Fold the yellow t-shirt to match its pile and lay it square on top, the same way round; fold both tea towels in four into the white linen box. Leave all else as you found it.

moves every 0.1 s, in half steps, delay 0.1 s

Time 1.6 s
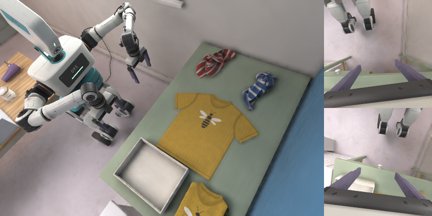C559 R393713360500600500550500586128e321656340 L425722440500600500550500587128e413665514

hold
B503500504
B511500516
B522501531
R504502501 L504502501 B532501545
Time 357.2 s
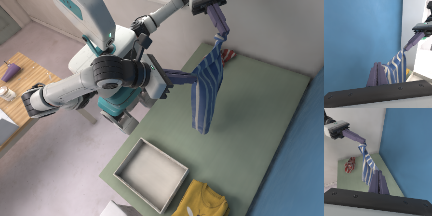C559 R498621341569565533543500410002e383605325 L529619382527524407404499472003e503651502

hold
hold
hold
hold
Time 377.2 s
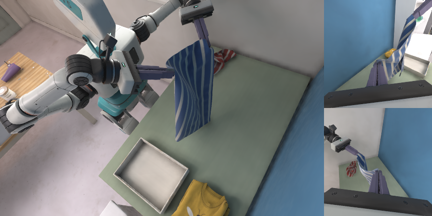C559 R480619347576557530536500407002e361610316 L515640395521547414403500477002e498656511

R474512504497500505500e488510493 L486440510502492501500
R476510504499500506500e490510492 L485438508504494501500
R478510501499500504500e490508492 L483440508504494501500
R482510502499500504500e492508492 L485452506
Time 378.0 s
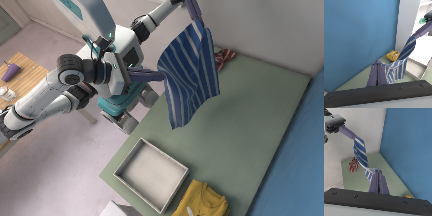C559 R473622348574561528536500407002e357613313 L510622398526550417405499470002e501645502

L500500500
hold
hold
hold
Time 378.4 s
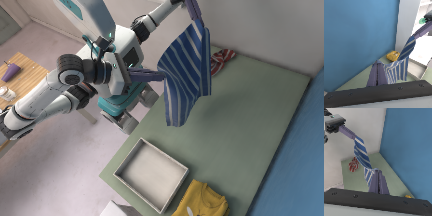C559 R473622348574561529536500407002e357613313 L510622398526550417405499470002e501645502

hold
hold
hold
hold
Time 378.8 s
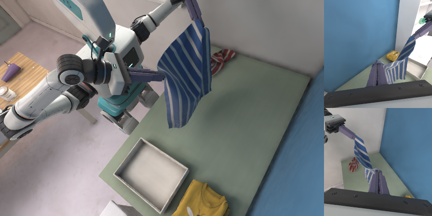C559 R473622348574561529536500407002e357613313 L510622398526550417404499470002e501645502

hold
hold
hold
hold
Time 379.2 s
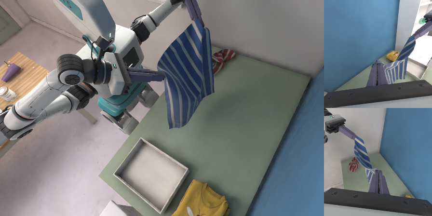C559 R473622348574561529536500407002e357613313 L510622398525550417404499470002e501645502

hold
hold
hold
hold
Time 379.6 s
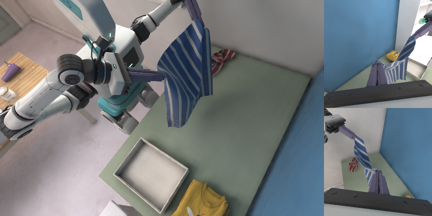C559 R473622348574561529536500407002e357613313 L510622398525550417404499470002e501645502

hold
hold
hold
hold
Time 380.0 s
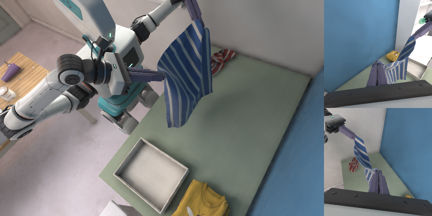C559 R473622348574561529536500407002e357613313 L510622398525550417404499470002e501645502

hold
hold
hold
hold
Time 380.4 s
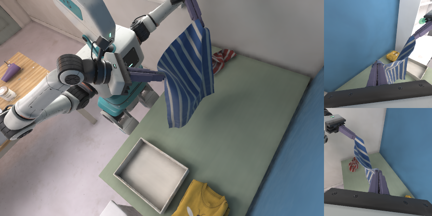C559 R473622348574561529536500407002e357613313 L510622398526550417404499470002e501645502

hold
hold
hold
hold
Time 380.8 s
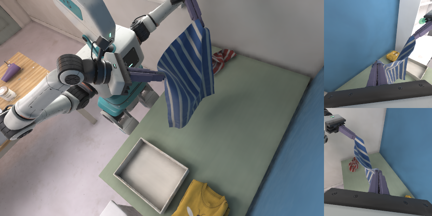C559 R473622348574561529536500407002e357613313 L510622398526550417404499470002e501645502

hold
hold
hold
hold
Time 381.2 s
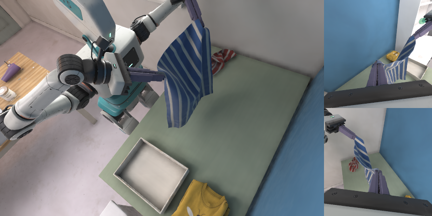C559 R473622348574561529536500407002e357613313 L510622398525550417404499470002e501645502

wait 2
R494504501499500502500 L497504505502500500500
R486508503 L492508508506498501500
R478512503499502504500e490508494 L489512513509498502500
R474516504497504505500e491512490 L485516516509498504500
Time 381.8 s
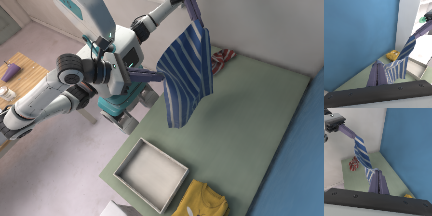C559 R471624349573563528536500407002e356614313 L509623399526552419405500470002e501645502

R474518504498504507500 L484516520511498503500
R473518507498502507500e490510492 L484516520511498503500
R472516505499502506500e491514490 L484518518511498503500
R472518505499502506500e490512494 L483518516511498503500
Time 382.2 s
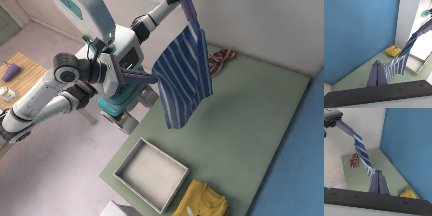C559 R465627350571566525534499406002e354617311 L506627403525559423405500468002e500644503

R473518507498502507500e487506497 L483518516511498503500
R473516507498502507500e491508496 L484516518509498504500
R478512503498502507500e496510493 L487512515507498502500
R486510501499502504500e499508494 L492510510507498502500
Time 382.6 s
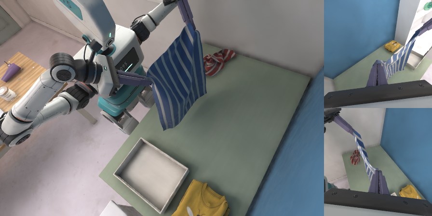C559 R459631351568570523532500405002e352619310 L502631407525565428406500467002e500643503

R494506501e499504496
R498502500
L500500500
hold
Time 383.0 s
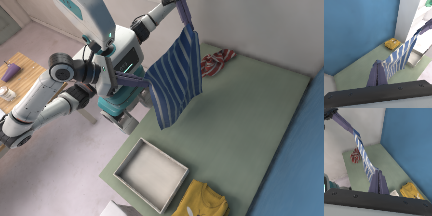C559 R458632351567571522532500405002e352619309 L501632408525567430406500467002e500643503

hold
hold
hold
hold
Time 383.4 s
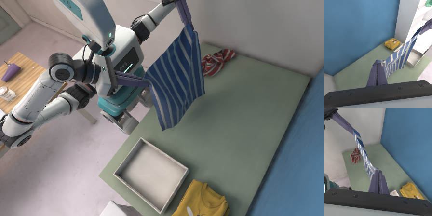C559 R458632351567571522532500405002e352619309 L501632408525567430406500467002e500643503

hold
hold
hold
hold
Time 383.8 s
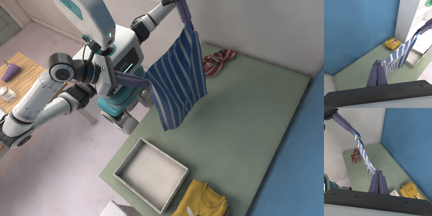C559 R458632351567571522532500405002e352619309 L501632408525567430406500467002e500643503

hold
hold
hold
hold
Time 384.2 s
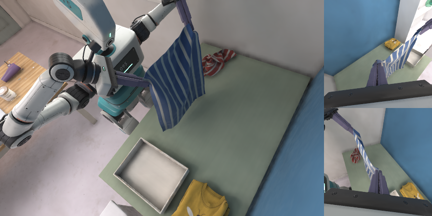C559 R458632351567571522532500405002e352619309 L501632408525567430406500467002e500643503

hold
hold
hold
hold
